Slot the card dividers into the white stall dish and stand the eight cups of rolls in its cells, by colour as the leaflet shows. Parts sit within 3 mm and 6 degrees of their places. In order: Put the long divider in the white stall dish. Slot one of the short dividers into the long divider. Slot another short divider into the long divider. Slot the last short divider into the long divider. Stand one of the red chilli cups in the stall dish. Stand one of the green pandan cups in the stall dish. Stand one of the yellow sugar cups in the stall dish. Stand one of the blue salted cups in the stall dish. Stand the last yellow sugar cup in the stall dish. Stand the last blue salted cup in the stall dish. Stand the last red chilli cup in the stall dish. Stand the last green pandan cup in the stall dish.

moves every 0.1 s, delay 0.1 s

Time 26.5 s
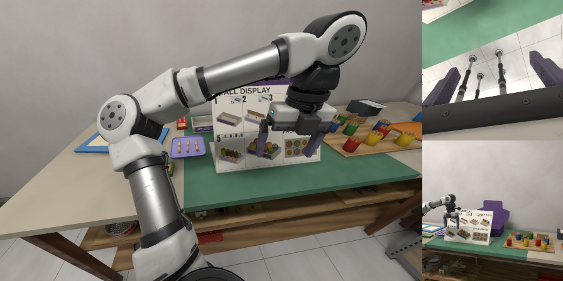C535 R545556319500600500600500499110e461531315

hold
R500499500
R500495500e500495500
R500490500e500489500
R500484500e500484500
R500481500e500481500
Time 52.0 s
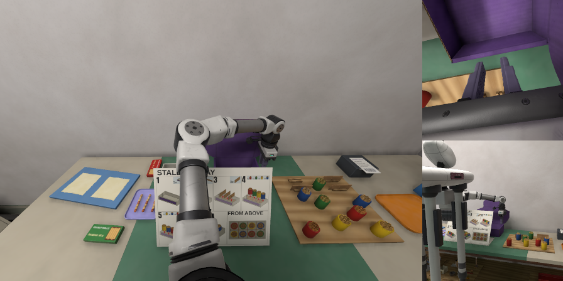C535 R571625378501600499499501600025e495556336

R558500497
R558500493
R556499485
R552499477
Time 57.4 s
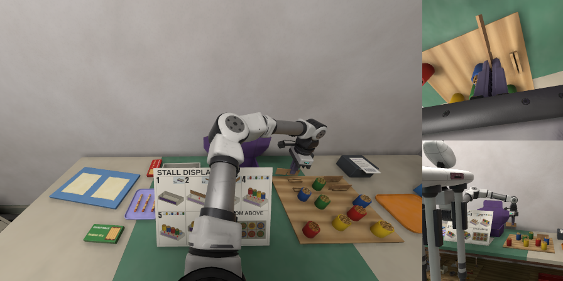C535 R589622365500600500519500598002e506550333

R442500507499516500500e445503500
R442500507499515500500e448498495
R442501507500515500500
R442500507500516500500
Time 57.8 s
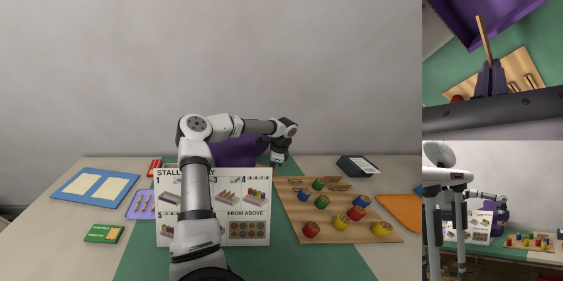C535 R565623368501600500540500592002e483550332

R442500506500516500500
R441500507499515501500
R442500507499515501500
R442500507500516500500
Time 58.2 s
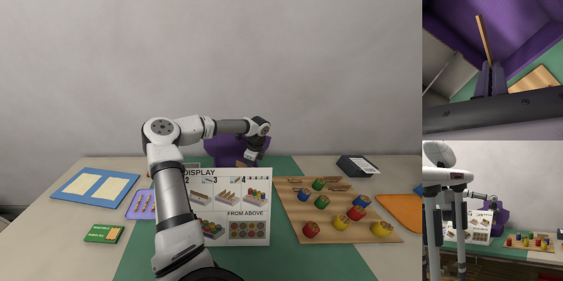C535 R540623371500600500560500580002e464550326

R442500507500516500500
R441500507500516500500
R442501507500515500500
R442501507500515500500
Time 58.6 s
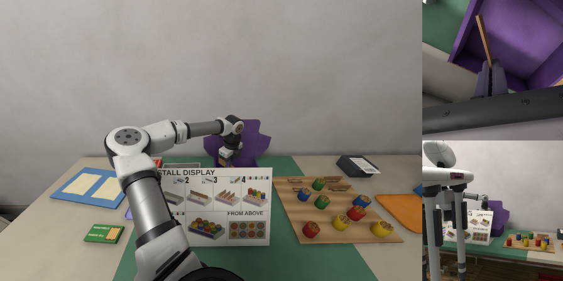C535 R516623374500600500576500565002e447552317

R442500507500516500500
R442500507500516500500
R442500507500516501500
R442500508500516501500
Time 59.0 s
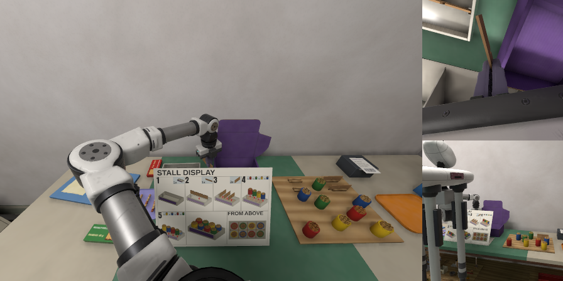C535 R492623377500600500589500546002e436555308

R442500507500516500500
R441501507500515500500
R441501507500515500500
R443501507500516500500
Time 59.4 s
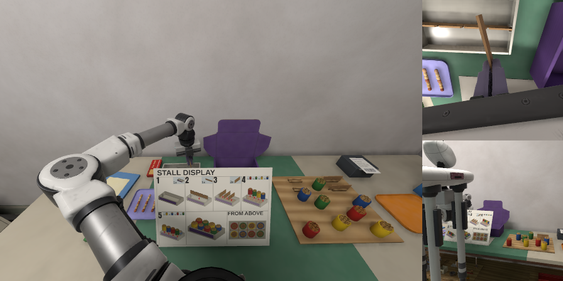C535 R467623381501600500597500525002e428559300

R446500507500515501500
R451500507500513501500
R463500505500510500500
R475500503500507500500
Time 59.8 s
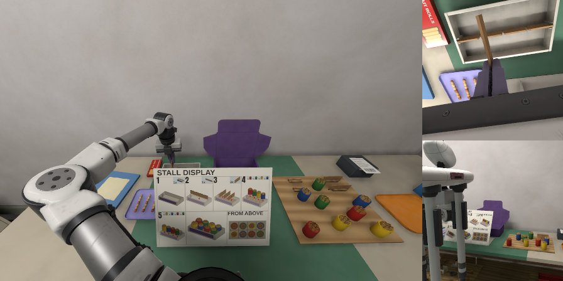C535 R447623383501600499600499507002e425562297

R488500501
hold
R500500500
hold
R500501501501500500500
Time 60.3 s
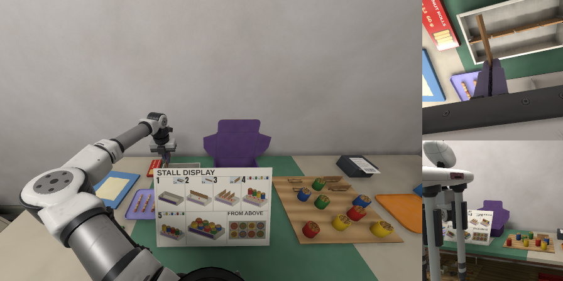C535 R444623383500600499600500504002e424562296

R501506501503500500500
R502513500505500500500
R502523499506500500500
R502529499506500500500
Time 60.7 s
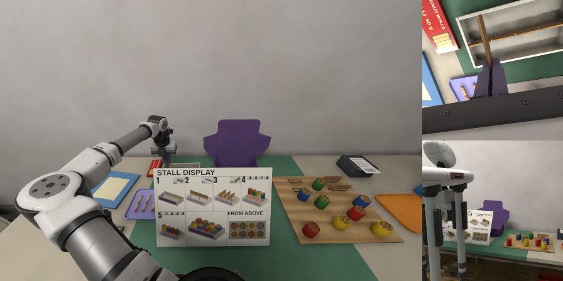C535 R445628384500600505600500504002e422564294

R501527500506500500500e494509492
R501519501505500500500e496506494
R501509501
R501503500501500500500
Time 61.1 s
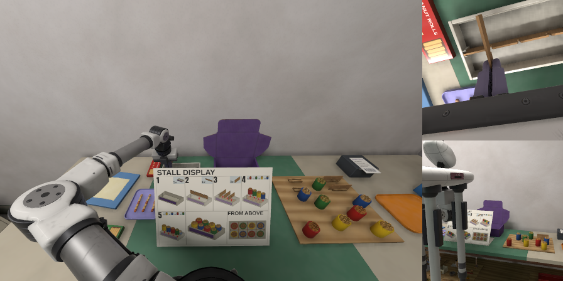C535 R445637384500599512600500504002e420567292

hold
hold
R499501500
R499503499
R499505499
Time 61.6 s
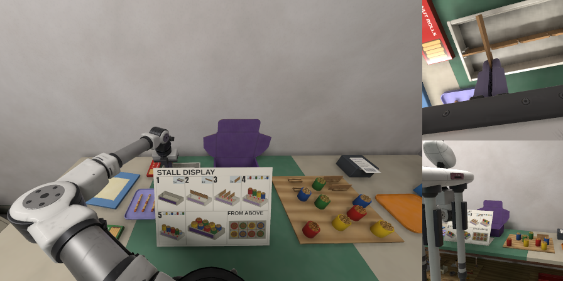C535 R445637384500599512600500504002e420568291

R499505499
R499505500
R500505499
R500504499
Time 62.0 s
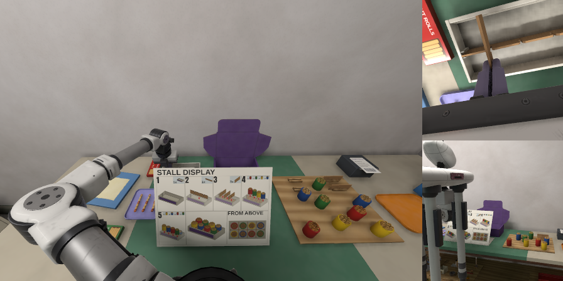C535 R445639383500599512600500504002e420569291

R500503498
R500502498
R500502498
R500503499498500500500
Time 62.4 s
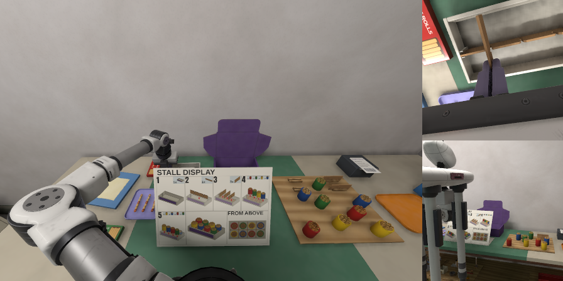C535 R444640383499599512600500504002e420569291

R500504499496500500500
R501504500495501500500
R500504500494500500500
R500505500494500500500
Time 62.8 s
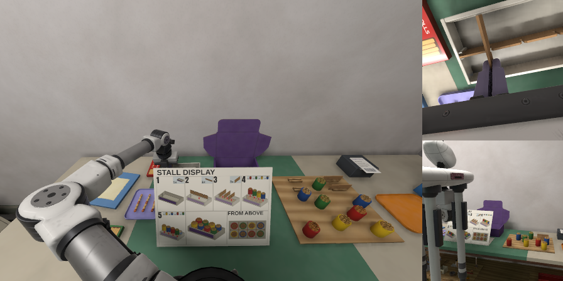C535 R445641383500600506600500503002e421569294

R500506501495500500500
R500506501496500500500
R500506501
R500506500
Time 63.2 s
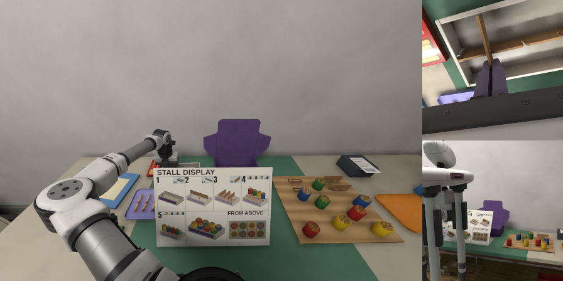C535 R444644383500600500600500504002e423571297

R500506500
R500505500
R500505501
R500505501
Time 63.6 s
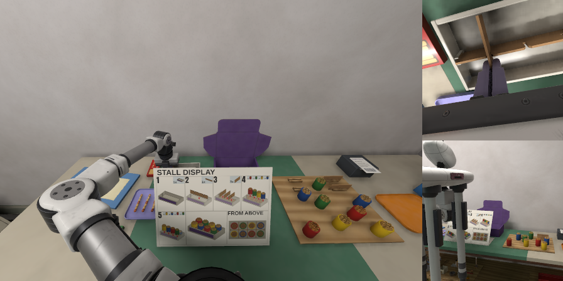C535 R445646383500600500600500504002e423572297

R500505500
R500505500
R500505500
R500504500
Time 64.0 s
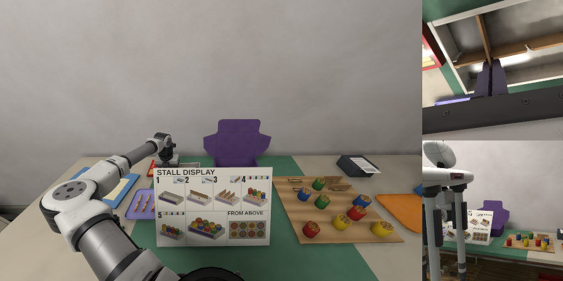C535 R444648383500600500600500504002e423573298

hold
hold
R500502500499500500512
hold
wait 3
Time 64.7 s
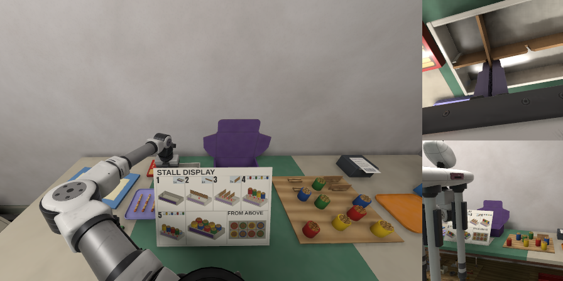C535 R444649384500600501600500504008e423573298

hold
hold
hold
R500492500
R500483500
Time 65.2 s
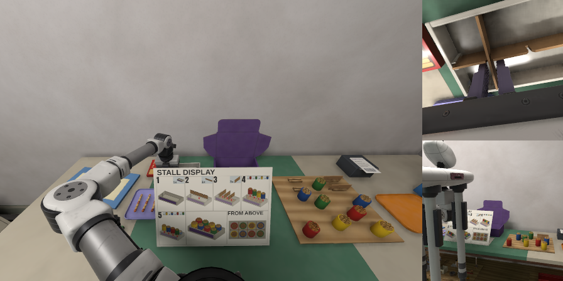C535 R444649383500600500600500504014e424573298

R500470500
R501462500
R509460500
R520465499
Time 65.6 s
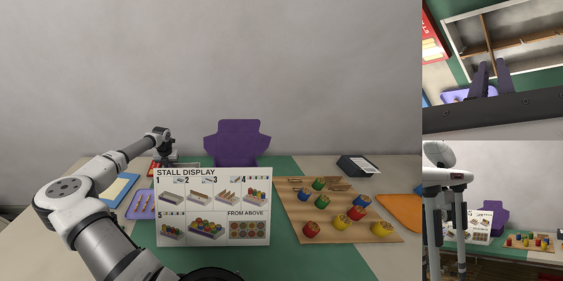C535 R445636383500600500600500504014e424566297

R536475498500496500500
R548483498500492500500
R556491497500488499500
R557496497500485499503
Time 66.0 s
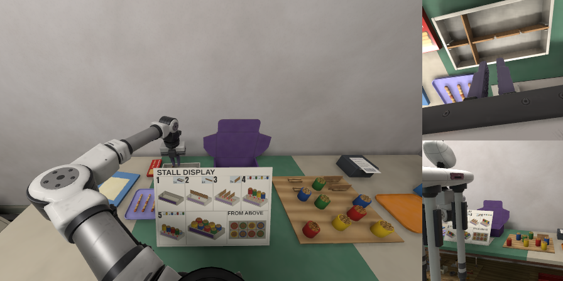C535 R461626382500600501599500511014e427560300

R557500497500483500500
R557500498499483500500
R558500497499483500500
R558500497500484500500
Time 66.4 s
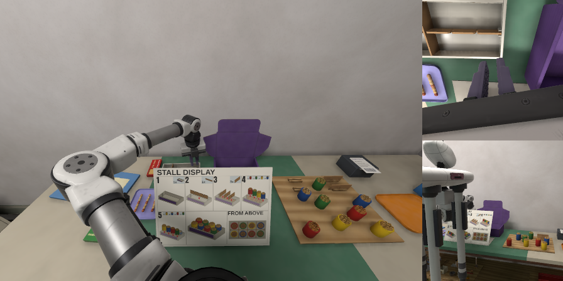C535 R485626381500600500594500534017e435558309

R557500497500484500500
R557500498500483499500
R558500498500483499500
R557500497500484500503
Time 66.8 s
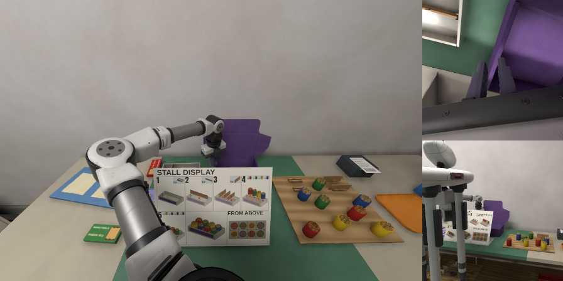C535 R509626380500600500583500555017e447556319

R557500497500484500500e536493522
R557500497500483500504
R557500498500483500500
R557500498501484500500
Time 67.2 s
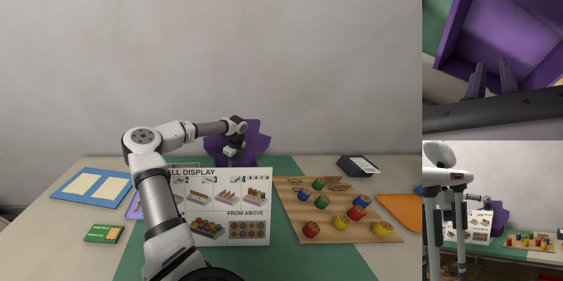C535 R533626378500600500568500573021e463554328

R557500498501484500500
R558500497500483500500
R558500497500483500500
R557501498501484500503
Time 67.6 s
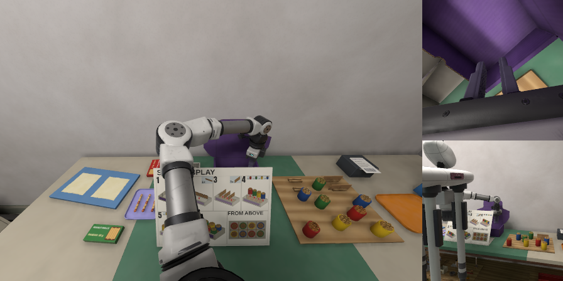C535 R557626377499600500548501588021e483555334

R557501498501484500500
R557500497500484499500
R558500497500484499500
R557501498501484500500
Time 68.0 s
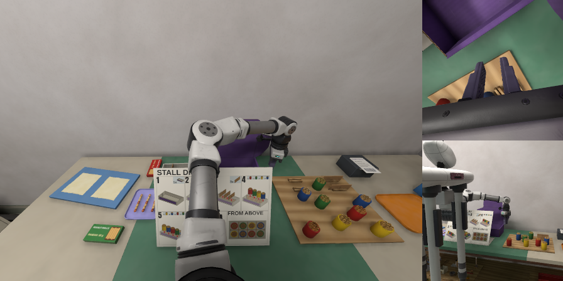C535 R581626376500600500527500596024e504557336

R554500498501484500500
R548500498501486500500
R536500499501490500500
R524501499501494500500
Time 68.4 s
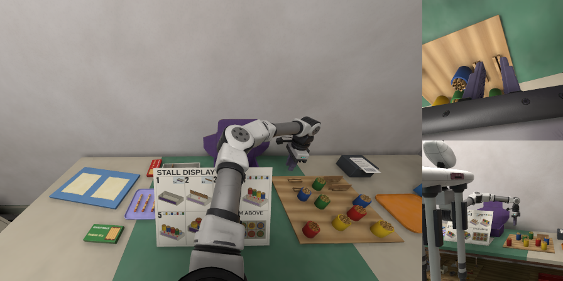C535 R602626375500600500506500600024e524561333

R511500500500497499500
hold
hold
hold
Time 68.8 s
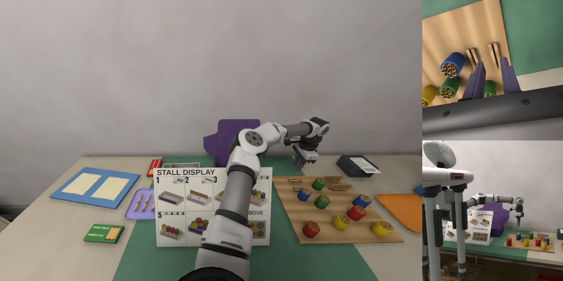C535 R606626374500600500502500600024e527562332

hold
B500497500
B500492500
B500485501
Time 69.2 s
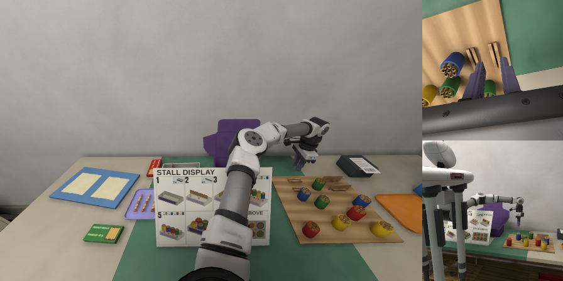C535 R606626374501600500502500600024e527562332

B499479501
B499474501
B499469502
B500465502
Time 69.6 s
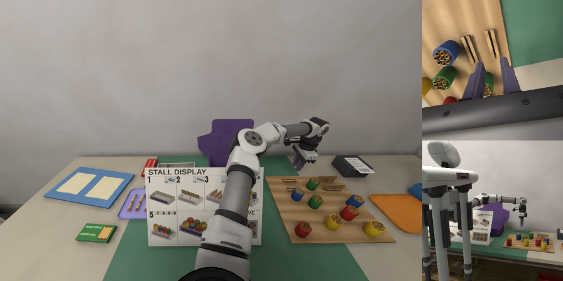C535 R606626374501600500502500600024e527562333

B500462502
B499459502
B499457502
B499456502
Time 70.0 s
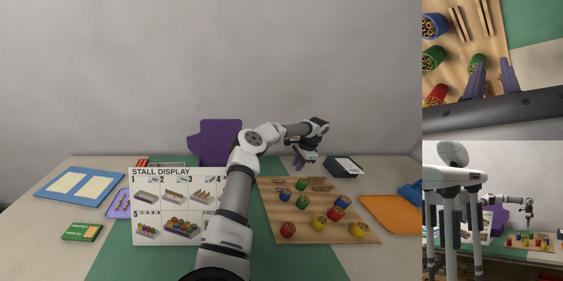C535 R606626374500600500502500600024e527562333

B499456502
B499457503
B499459502
B499462502
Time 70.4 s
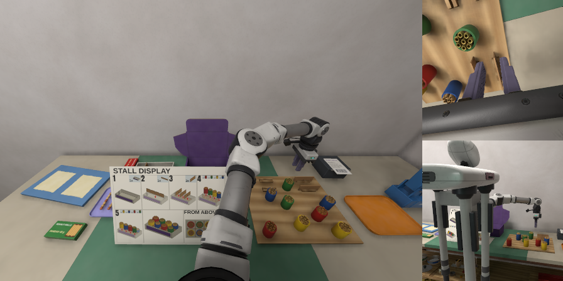C535 R606626374500600500502500600024e527562333

B499465502
B500469502
B500473501
B500479501
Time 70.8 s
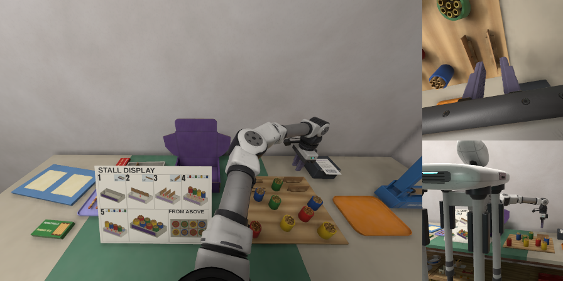C535 R606626374500600500502500600024e527562332

B499485501
B500491501
hold
hold
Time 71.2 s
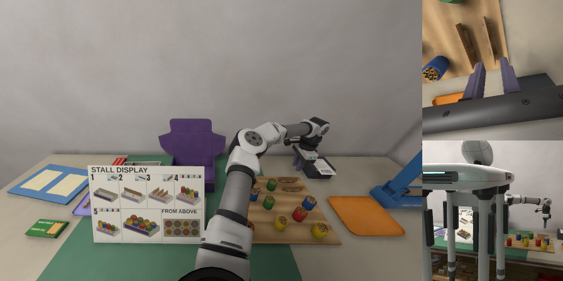C535 R606626374500600500502500600024e527562333

hold
hold
hold
hold
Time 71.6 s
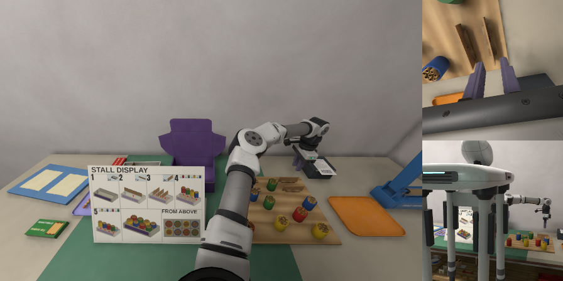C535 R606626374500600500502500600024e527562333

hold
R502507499
R504515499
R505527498
R505534498500499500500
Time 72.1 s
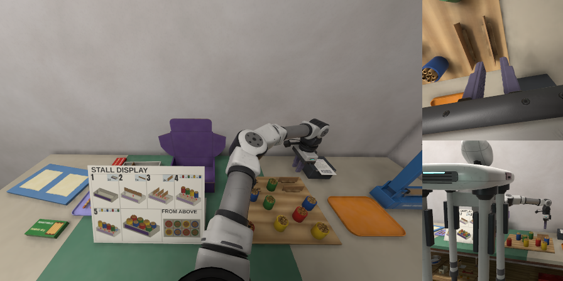C535 R607630374500600500502500600024e528565333

R504536498
R502533499
R500525499
R500517500
